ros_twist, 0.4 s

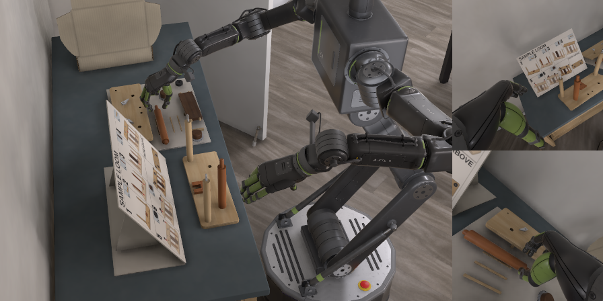R 580 -244 55, 8 1 -100, 100 4 8, 31, tips 15 24 124, 24 70 125, 7 70 125, -10 40 66, -22 39 60. L 376 424 300, 4 -27 -96, -99 8 -7, 96, tips 15 12 123, 21 -106 124, 4 -106 125, -13 -107 122, -28 -104 102. Base. Camera 684 1453 1410, -14 -72 -68, -98 20 0

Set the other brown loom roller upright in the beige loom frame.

right_twist: {linear: {x: -0.002, y: 0.001, z: -0.011}, angular: {x: -0.01, y: -0.09, z: 0.00}}
right_gripper: {position: 0.027}
right_thumb: {thumb_x: 0.000, thumb_y: 0.011, thumb_z: -0.001}
right_index: {index_x: -0.002, index_y: -0.003, index_z: -0.001}
right_middle: {middle_x: 0.000, middle_y: -0.006, middle_z: -0.001}
right_ring: {ring_x: 0.000, ring_y: 0.001, ring_z: -0.003}
right_little: {little_x: 0.001, little_y: 0.001, little_z: -0.003}
left_twist: {linear: {x: 0.000, y: 0.000, z: 0.000}, angular: {x: 0.00, y: 0.00, z: 0.00}}
left_gripper: {position: 0.096}
left_thumb: {thumb_x: 0.000, thumb_y: 0.000, thumb_z: 0.000}
left_index: {index_x: 0.000, index_y: 0.000, index_z: 0.000}
left_middle: {middle_x: 0.000, middle_y: 0.000, middle_z: 0.000}
left_ring: {ring_x: 0.000, ring_y: 0.000, ring_z: 0.000}
left_little: {little_x: 0.000, little_y: 0.000, little_z: 0.000}
cmd_vel: {linear: {x: 0.000, y: 0.000}, angular: {z: 0.000}}
